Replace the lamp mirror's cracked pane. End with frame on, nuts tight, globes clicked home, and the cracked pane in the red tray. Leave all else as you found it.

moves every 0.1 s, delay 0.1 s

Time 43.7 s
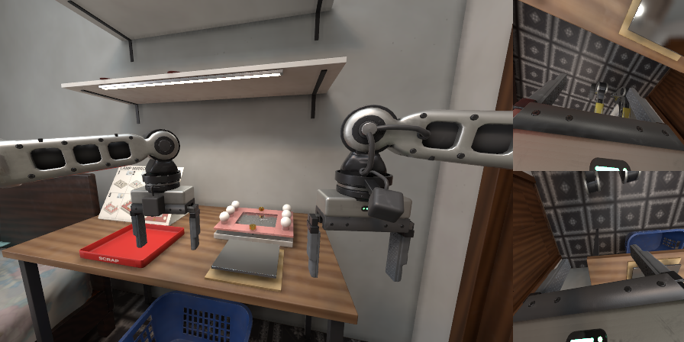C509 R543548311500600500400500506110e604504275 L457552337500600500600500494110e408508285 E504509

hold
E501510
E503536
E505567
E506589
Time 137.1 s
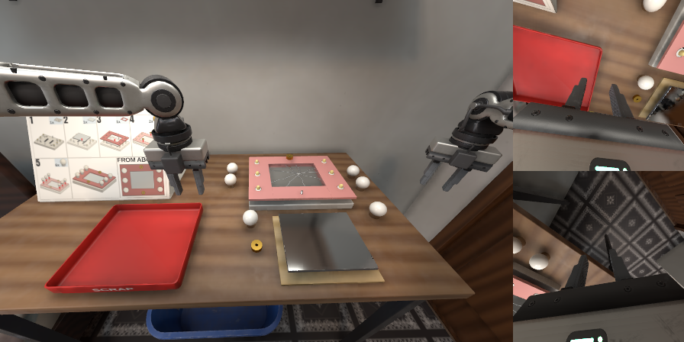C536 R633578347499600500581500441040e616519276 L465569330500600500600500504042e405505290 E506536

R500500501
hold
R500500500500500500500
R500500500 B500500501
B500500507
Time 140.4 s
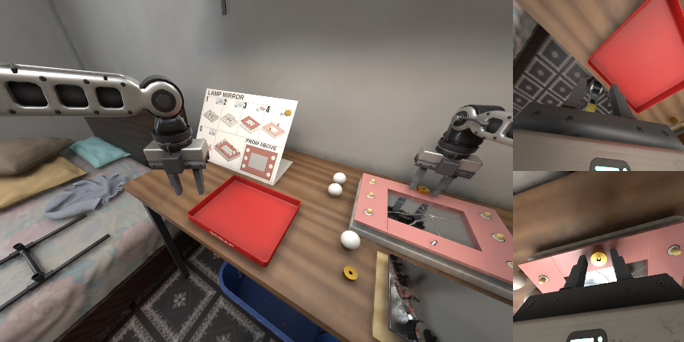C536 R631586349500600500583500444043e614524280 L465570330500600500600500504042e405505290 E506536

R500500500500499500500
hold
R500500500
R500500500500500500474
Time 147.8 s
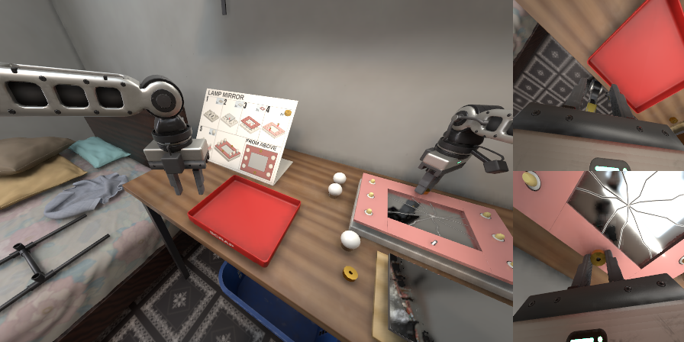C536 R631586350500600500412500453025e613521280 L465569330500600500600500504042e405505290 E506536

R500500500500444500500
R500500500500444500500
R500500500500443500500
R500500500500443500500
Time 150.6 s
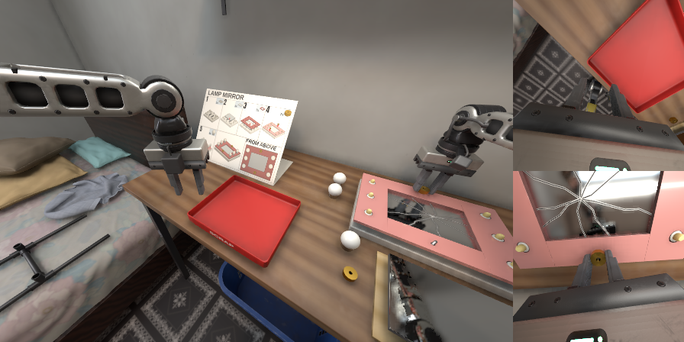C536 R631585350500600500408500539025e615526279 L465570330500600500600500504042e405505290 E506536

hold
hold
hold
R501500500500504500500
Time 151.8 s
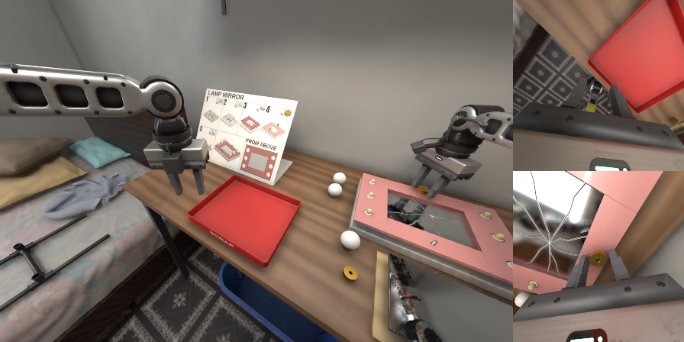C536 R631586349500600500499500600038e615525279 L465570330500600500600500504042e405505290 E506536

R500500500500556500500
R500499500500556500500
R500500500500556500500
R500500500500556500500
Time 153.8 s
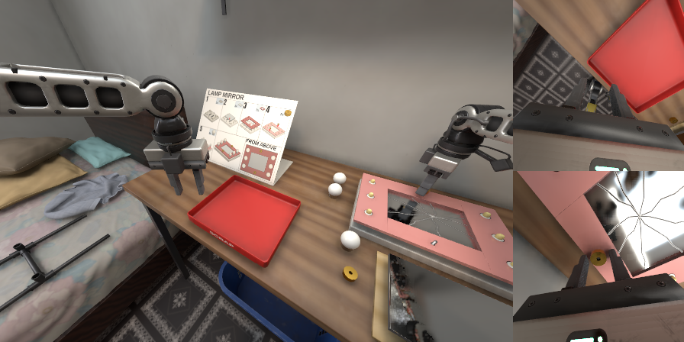C536 R631586350500600500416500446038e613521280 L465570330500600500600500504042e405505290 E506536

R500500500500533500500
R500500500500513500500
hold
hold
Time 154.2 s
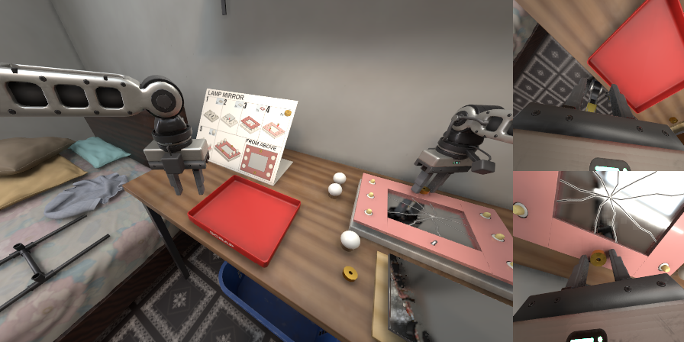C536 R631586350500600500400500494038e613521280 L465570330500600500600500504042e405505290 E506536

R500500500500499500478
hold
hold
hold
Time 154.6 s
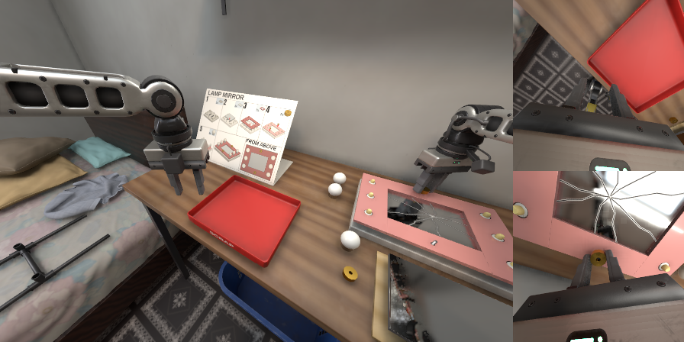C536 R631586350500600500400500494027e613521280 L465570330500600500600500504042e405505290 E506536

R500500500500496500500
R500500500500477500500
R500500500500456500500
R500500500500446500500
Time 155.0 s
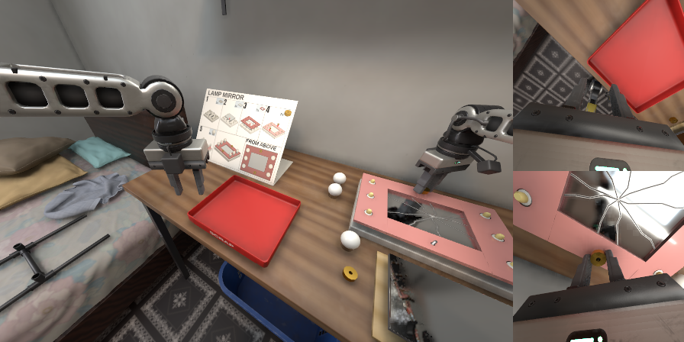C536 R631586350500600500404500471027e613521280 L465570330500600500600500504042e405505290 E506536

R500500500500444500500
R500500500500444500500
R500500500500444500500
R500500500500444500500
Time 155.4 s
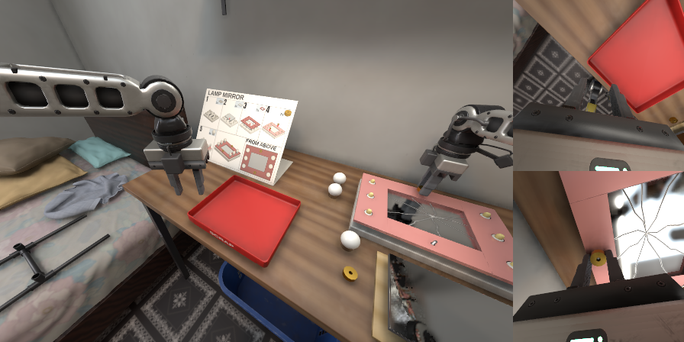C536 R631586349500600500456500410027e614522280 L465570330500600500600500504042e405505290 E506536

R500500500500444500500
R500500500500444500500
R500500500500443500500e499498501
R500500501500443500500
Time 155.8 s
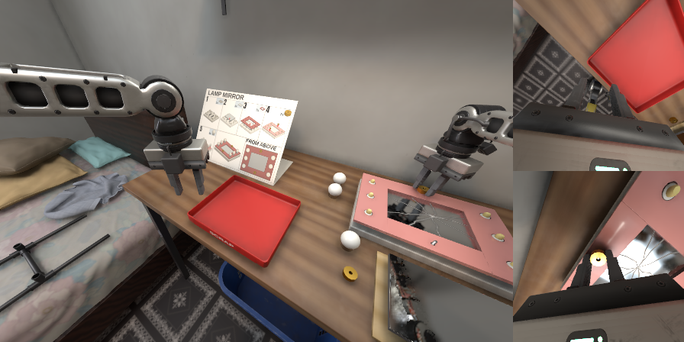C536 R631585349500600500537500407027e614524279 L465570330500600500600500504042e405505290 E506536

R500500501500444500500
R500500501500444500500
R500500501500444500500
R500500501500443500500
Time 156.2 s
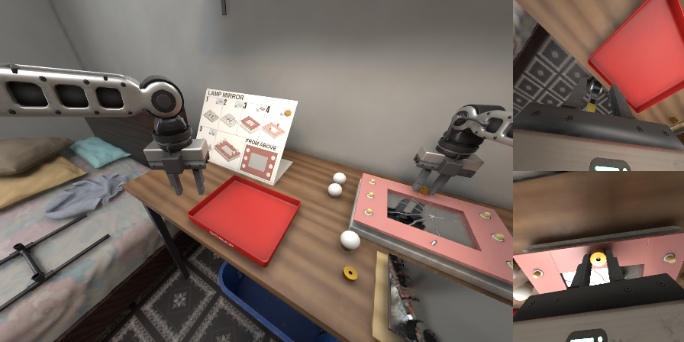C536 R631585349500600500593500464027e614524280 L465570330500600500600500504042e405505290 E506536

R500500501501443500500
R500500501501444500500
R499500501500444500500
R499500501500444500500
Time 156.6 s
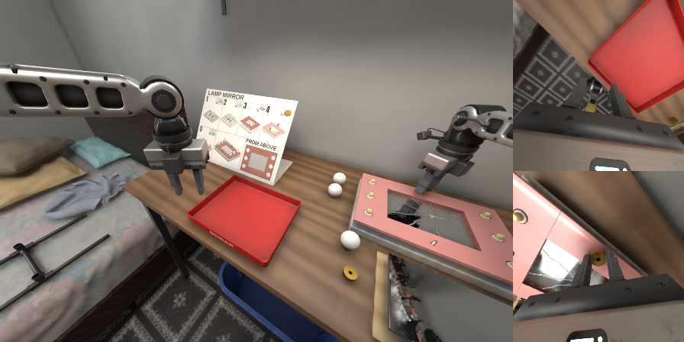C536 R631585349500600500589500545027e614525279 L465570330500600500600500504042e405505290 E506536

R499500501500443500500
R499500501500443501500
R499500501500444501500
R499500501500444501500
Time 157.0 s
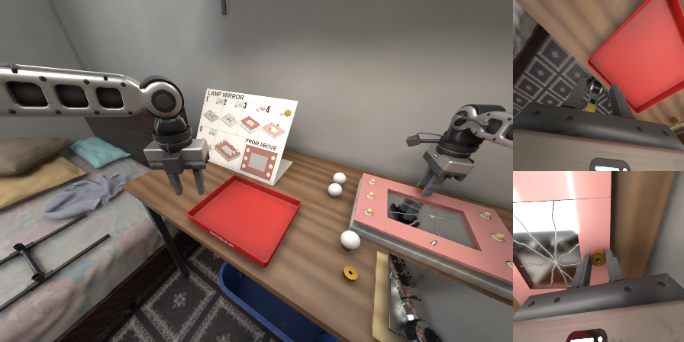C536 R631585349500600500527500596027e614526279 L465570330500600500600500504042e405505290 E506536

R499500500500443501500e499497500
R499500500500443500500
R499500500500444500500
R499500500500444500500
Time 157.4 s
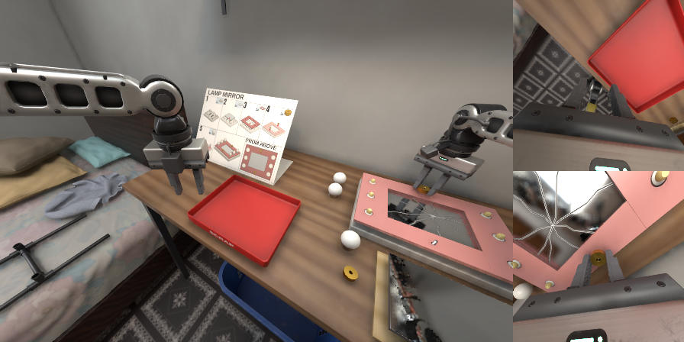C536 R631585349500600500446500584027e614525279 L465569330500600500600500504042e405505290 E506536

R499500500500447501500
R499500500500466501500
hold
hold
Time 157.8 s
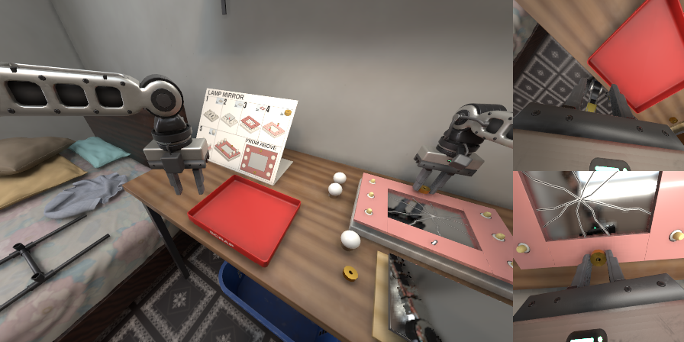C536 R631585350500600500408500539027e615526279 L465569330500600500600500504042e405505290 E506536

R499500500500500500500
hold
R499500500500500500511
hold
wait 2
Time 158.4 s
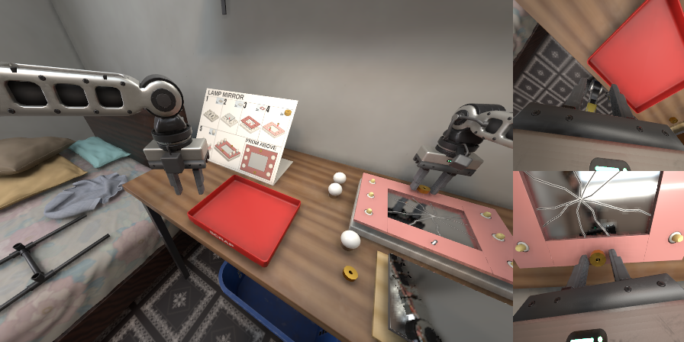C536 R630585350500600500408500538038e615526279 L465569330500600500600500504042e405505290 E506536

R501500500500504500500
R501500500500523500500
R500500500500544500500
R500500500500555500500
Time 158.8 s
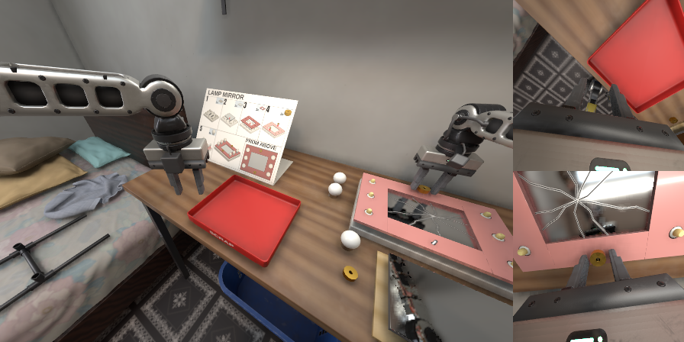C536 R631585350500600500414500551038e615526279 L465569330500600500600500504042e405505290 E506536

R500500500500556500500
R500500500500556500500
R500500500500556500500
R500500500500556500500
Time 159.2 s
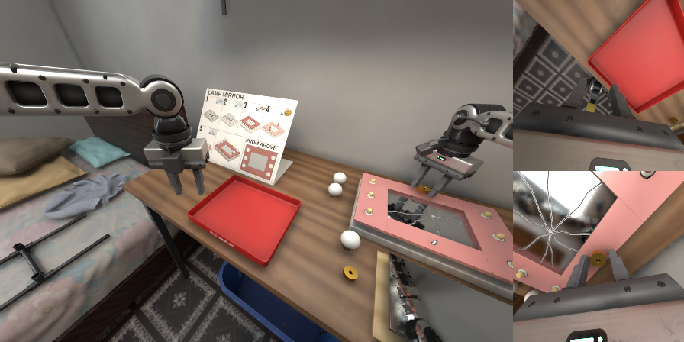C536 R631585349500600500478500598038e614526280 L465569330500600500600500504042e405505290 E506536

R500500500500557500500
R500500500500557500500e499495500
R500500500500556500500
R500499500500556500500
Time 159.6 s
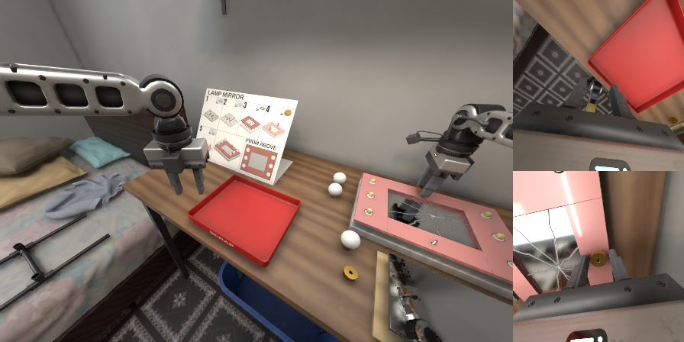C536 R631585349500600500558501582038e614525280 L465569330500600500600500504042e405505290 E506536

R500500500500556500500
R500500500500556500500
R500500500500556500500
R500500500500557500500
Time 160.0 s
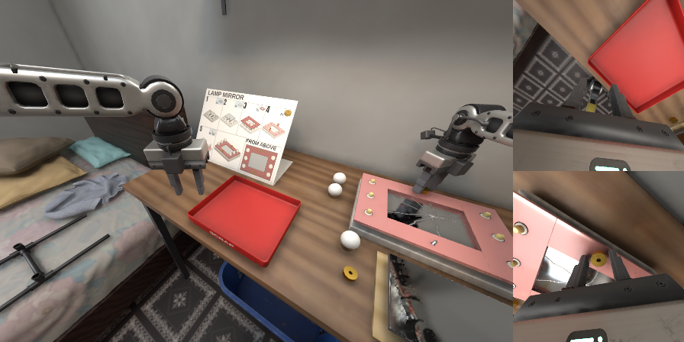C536 R631585350500600500599500513038e614524280 L465570330500600500600500504042e405505290 E506536

R500500500500557500500
R500500500500556500500
R500500500500556500500
R500500500499556500500e497496501
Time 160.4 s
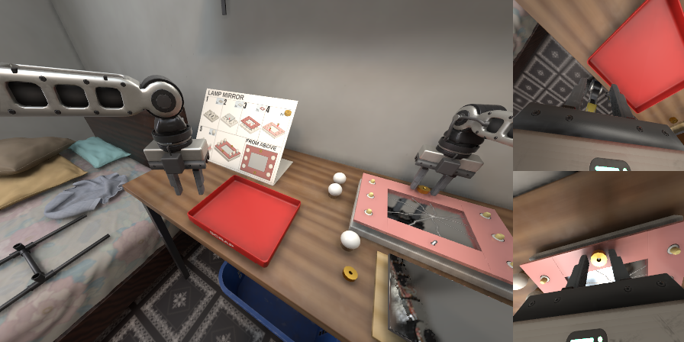C536 R631585350499600500576501435038e614524279 L465570330500600500600500504042e405505290 E506536

R500500500499556500500
R500500500500556500500
R500500499500556500500
R500500500500557500500
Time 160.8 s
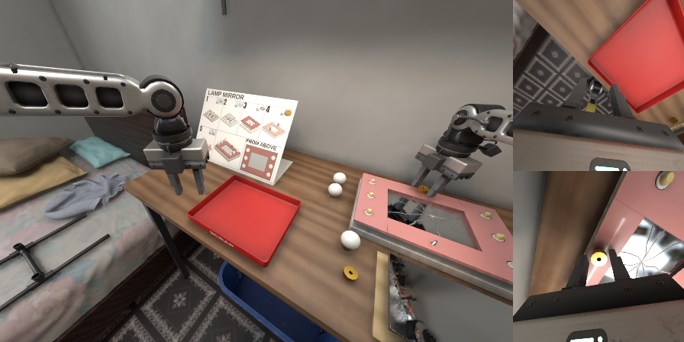C536 R631585350500600500503500400038e614523280 L465570330500600500600500504042e405505290 E506536

R500500500499557500500
R500500500499556500500
R500500500500556500500
R500500500500556500500
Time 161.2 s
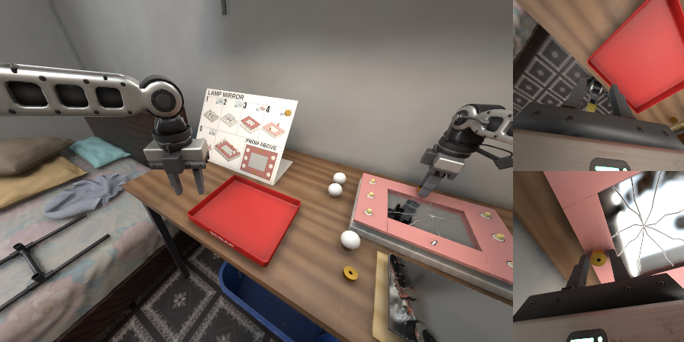C536 R631585349500600500428499431038e613522280 L465569330500600500600500504042e405505290 E506536

R500500500500552500500e498495501
R500500500500533500500
R500500500500513500500
R500500500
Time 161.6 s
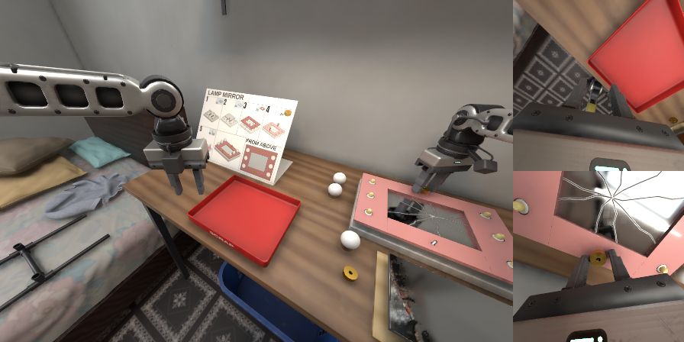C536 R631585350500600500400500493038e613521280 L465569330500600500600500504042e405505290 E506536

hold
R499500500500499500478
hold
hold
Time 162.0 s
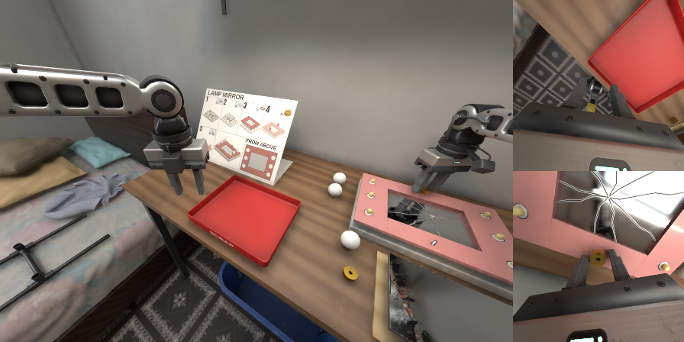C536 R631585350500600500400500495038e613521280 L465569330500600500600500504042e405505290 E506536

hold
hold
hold
R500500500500496500500
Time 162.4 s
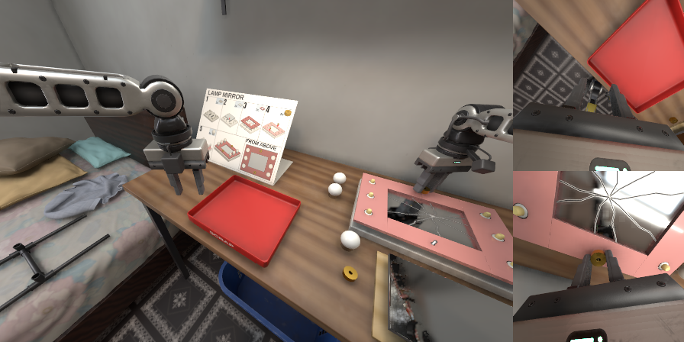C536 R631585349500600500400500495026e613521280 L465569330500600500600500504042e405505290 E506536

R500500500500477500500
R500500500500456500500
R500500500500446500500
R500500500500444500500
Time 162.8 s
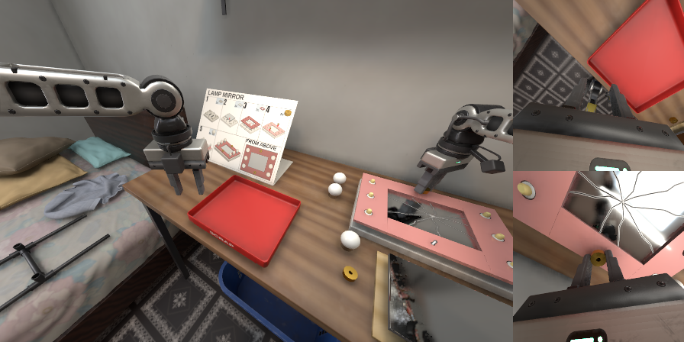C536 R631585350500600500407500462026e613521280 L465569330500600500600500504042e405505290 E506536

R500500500500444500500
R500500500500444500500
R500500500500444500500
R500500500500444500500
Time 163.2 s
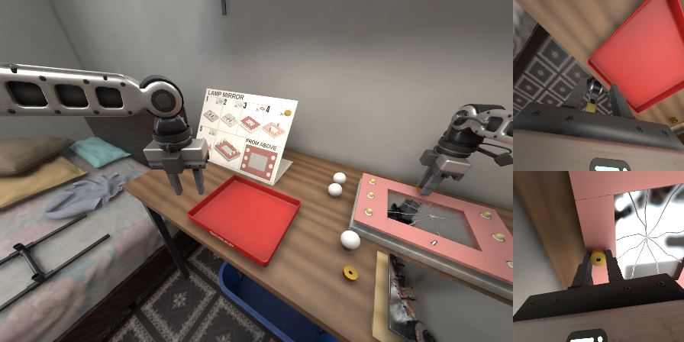C536 R631585349500600500465500406025e614523280 L465569330500600500600500504042e405505290 E506536

R500500500500443500500
R500500500500443500500
R500500501500444500500
R500500501500444500500e499500500
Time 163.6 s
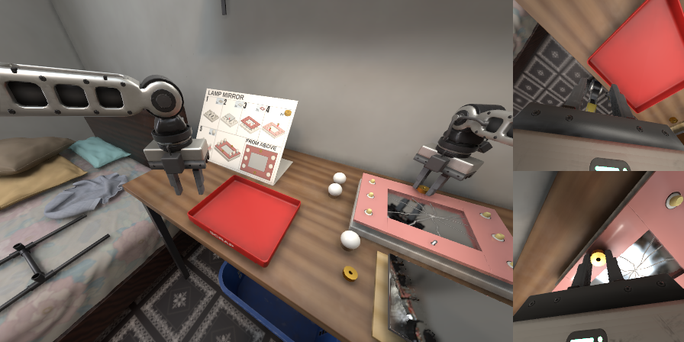C536 R631585349500600500546500411025e614524280 L465569330500600500600500504042e405505290 E506536

R500500501501444500500
R500500501501444500500
R500500501500443500500
R500500501500443500500
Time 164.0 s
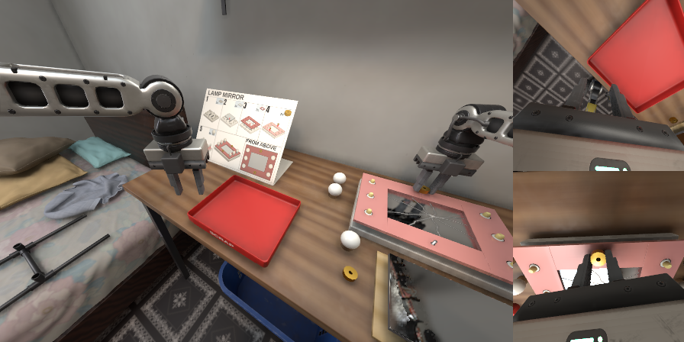C536 R631585349500600500596500474025e614524279 L465569330500600500600500504042e405505290 E506536

R500500501500444500500
R500500501500444501500
R499500501500443501500
R499500501500443500500e499497500
